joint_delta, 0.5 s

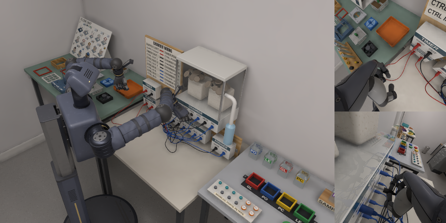R joints 98 -2 -112 64 -108 94 -31, 652 -24 979, 30 7 -95, 22 -97 0, 1, tips 19 35 106, 21 57 108, 7 45 62, -10 43 55, -22 42 51. L joints 112 82 -99 127 -90 98 -40, 409 337 1058, 18 -50 -85, 0 -86 50, 9, tips 18 -30 106, 18 -64 108, 7 -44 74, -10 -40 66, -21 -39 60. Torso joints 702. Base. Camera -142 -1208 2133, 39 69 -61, 88 -48 1

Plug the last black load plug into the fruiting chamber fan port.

R465497548476442531499499t503513493i500489493m500500500r500500500l500500500 L497500498501497497500499t500500500i500501500m499500500r500500500l500500500 T502 B500500500
